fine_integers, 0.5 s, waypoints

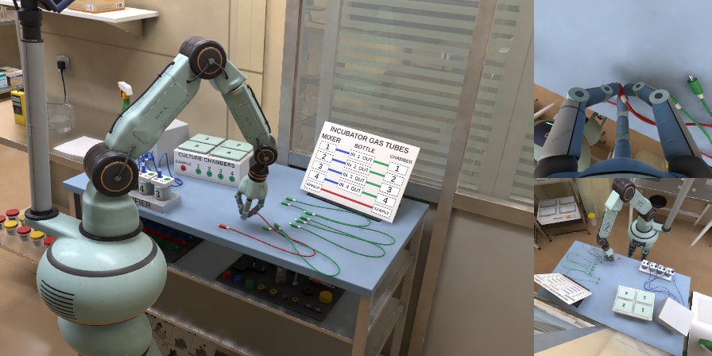R 392 -175 44, 4 26 -97, -17 -95 -26, 8, tips 0 -14 145, 9 4 146, -11 5 146. Base. Camera -963 -969 897, 80 43 -42, 49 -87 5
39152,-17468,4363,-28659,2548,-312,794,0,-1444,14499,870,391,14585,-1067,535,14601,0,0,0

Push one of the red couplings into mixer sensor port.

40782,-14252,8363,-28334,3977,-1287,998,0,124,13642,-1842,-701,12579,1643,-755,12596,0,10,0
